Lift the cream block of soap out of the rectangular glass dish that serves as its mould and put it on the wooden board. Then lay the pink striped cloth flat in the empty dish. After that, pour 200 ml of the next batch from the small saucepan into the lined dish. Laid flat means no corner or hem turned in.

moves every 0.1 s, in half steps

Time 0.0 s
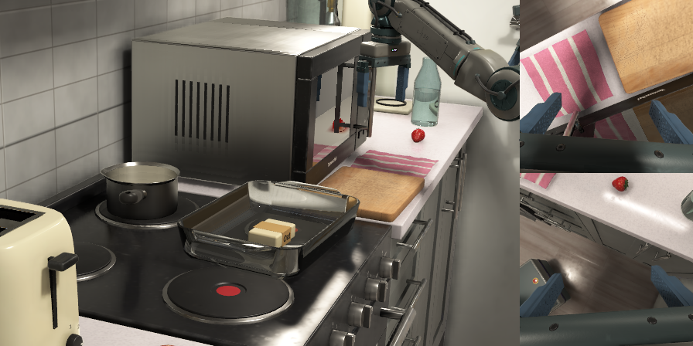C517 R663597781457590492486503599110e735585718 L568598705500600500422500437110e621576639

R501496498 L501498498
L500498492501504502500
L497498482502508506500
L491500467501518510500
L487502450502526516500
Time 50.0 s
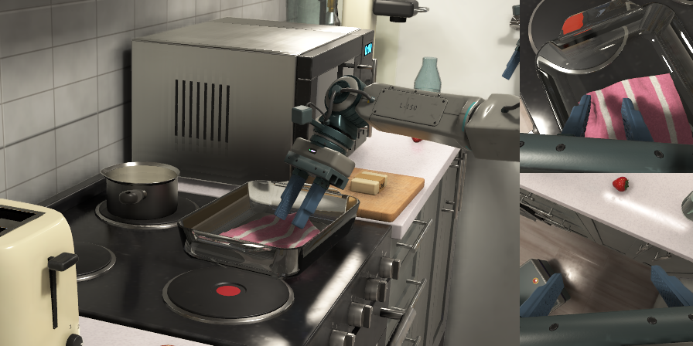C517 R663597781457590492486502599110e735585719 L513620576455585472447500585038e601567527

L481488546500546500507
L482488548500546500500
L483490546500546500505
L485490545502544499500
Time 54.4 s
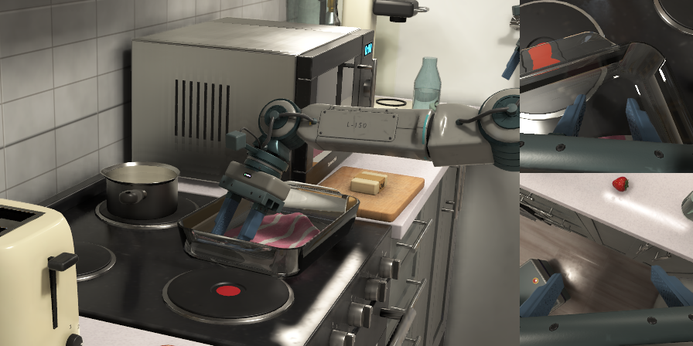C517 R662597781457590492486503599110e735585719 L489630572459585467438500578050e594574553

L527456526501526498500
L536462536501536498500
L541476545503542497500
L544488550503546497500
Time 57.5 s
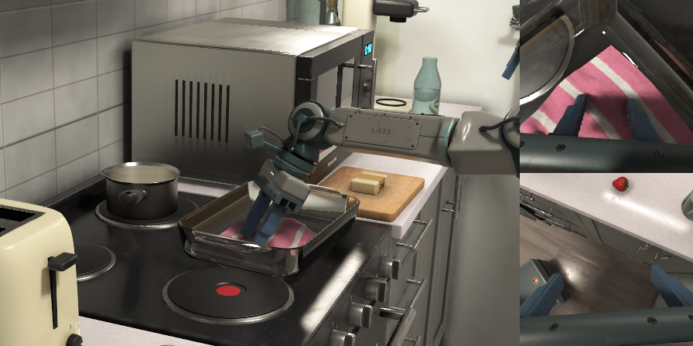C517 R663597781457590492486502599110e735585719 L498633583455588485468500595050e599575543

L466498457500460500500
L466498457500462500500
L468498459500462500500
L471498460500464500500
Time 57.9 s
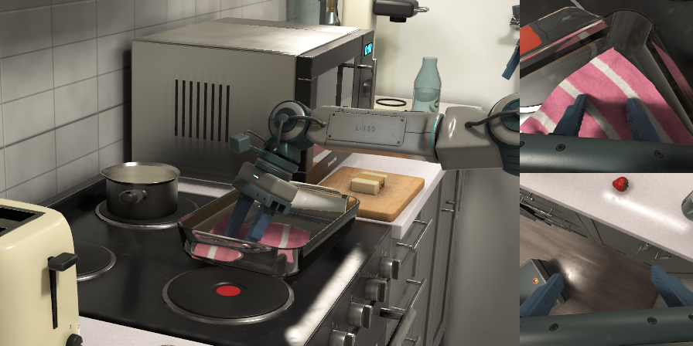C517 R663597781457590492486502599110e735585719 L492633576460588476449500586050e595574549

L477498467500470500500
L483498474500478500500
hold
hold
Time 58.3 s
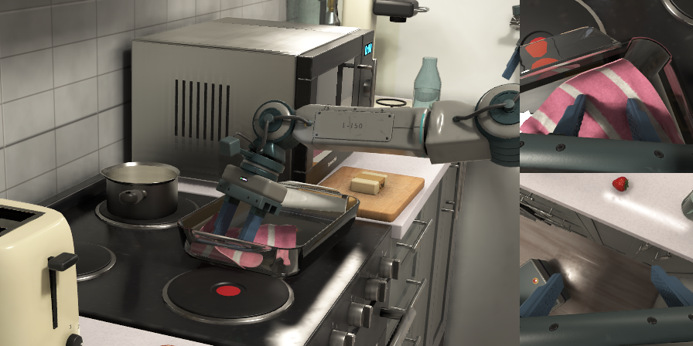C517 R663597781457590492486502599110e735585719 L488633571464589471437500578050e592573554

L501498496
L501498498
hold
hold
L508498508501506502500
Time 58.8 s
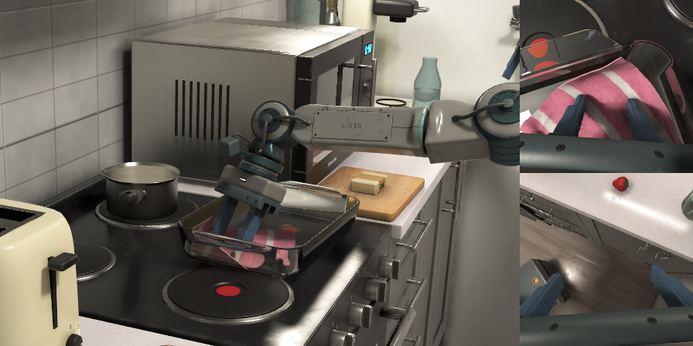C517 R663597781457590492486502599110e735585719 L488633571464589470436500577050e592573555

L515498517501512502500
L524498529500522500500
L532498537500528500500
L536498542500532500500
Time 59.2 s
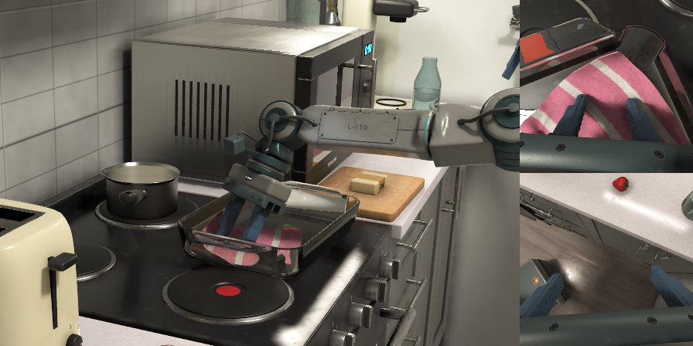C517 R663597781457590492486502599110e735585719 L491633575461588474444500583050e594574551

L536498544500534500500
L536498544500534500500
L538498544500534500500
L538494542500532500500
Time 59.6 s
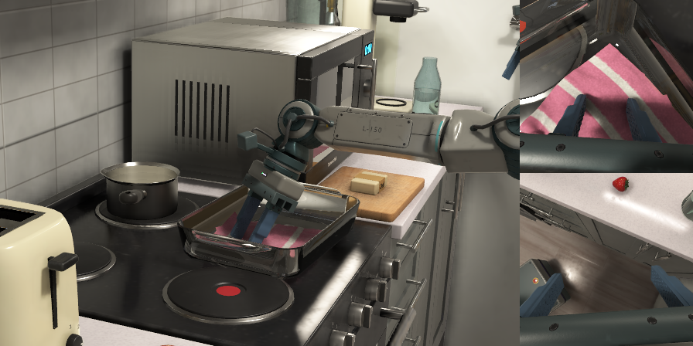C517 R663597781457590492486503599110e735585719 L496633582457588481460500591050e598576546

L535488540500530500500
L525462531500522500500
L516434521501516502527
L514404515500518506500
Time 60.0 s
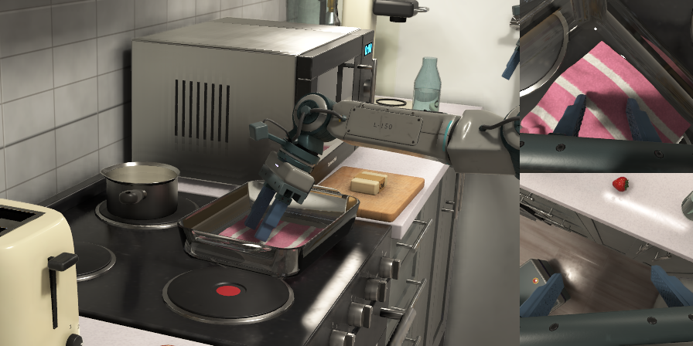C517 R662597781457590492486503599110e735585719 L500629587455588487473500596050e599575542

L519388516499522511540
L522378521499528513540
L525380523499530513537
L520400520499526511500
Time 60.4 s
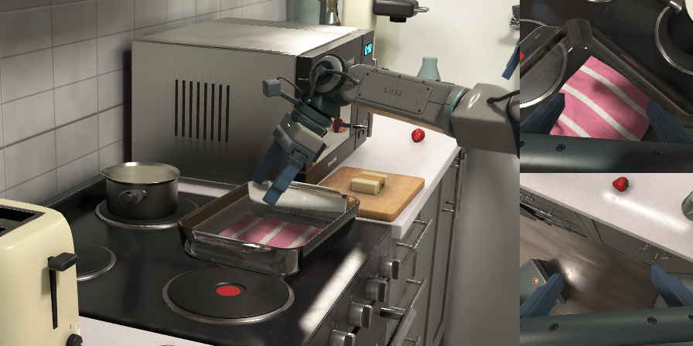C517 R663597781457590492486503599110e735585719 L502613590449585492484500599102e597565531

L516426514498520509500
L511456510499512504500
hold
L502490501
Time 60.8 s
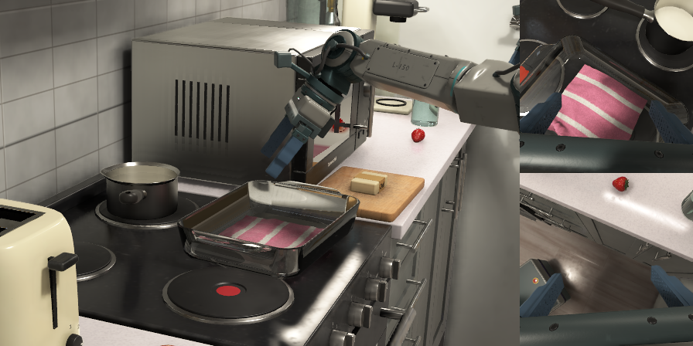C517 R663597781457590492486503599110e735585719 L504601592444583497495500600110e596558526

hold
hold
hold
L490494509499496504494
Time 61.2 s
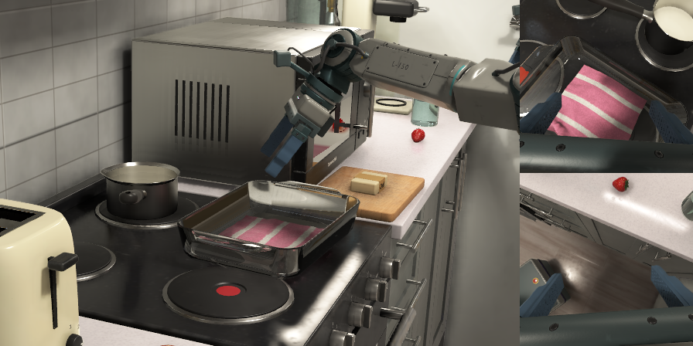C517 R662597781457590492486502599110e735585719 L504601592444583497495500600110e595557526

L473492524498492509480
L448490545498488515500
L427488561497482519470
L410486575494478524500
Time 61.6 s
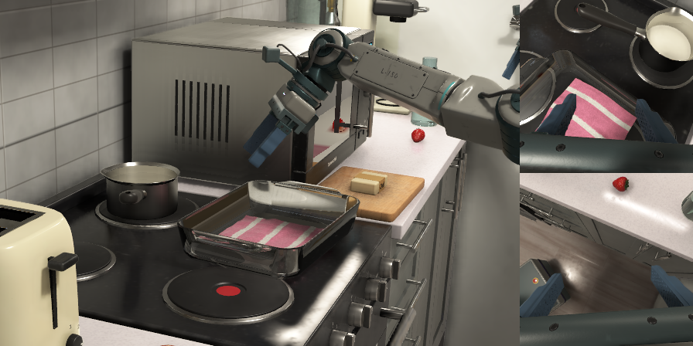C517 R663597781457590492486502599110e735585719 L495600599438578492488500599074e595568538

L402484584493476529484
L399482589494474531500
L401480588494474531487
L406480585493476529500
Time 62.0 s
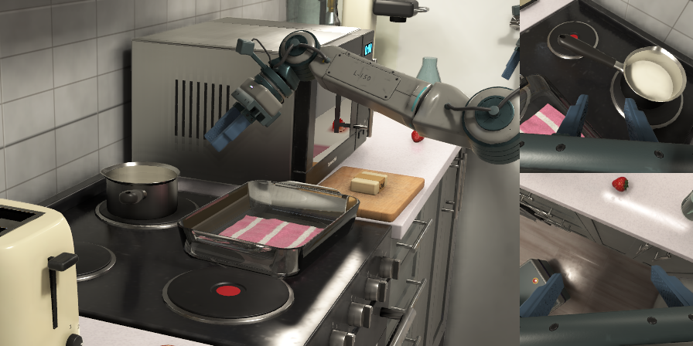C517 R662597781457590492486502599110e735585719 L478598612429568480473501596045e592576569

L415482578493478527495
L432484563493484522500
L452486546496488518500
L474490526
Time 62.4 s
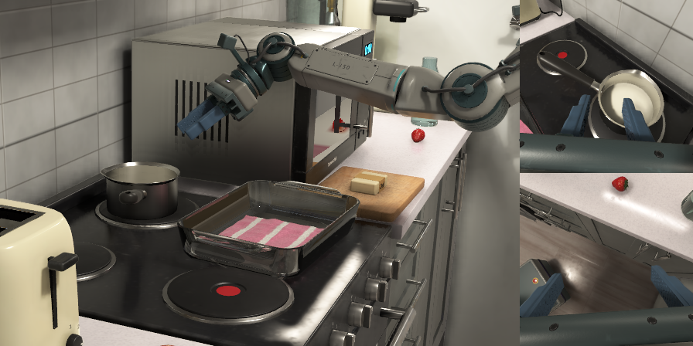C517 R663597781457590492486503599110e735585718 L467597623424559471465500594040e588570593

hold
hold
hold
L504496499
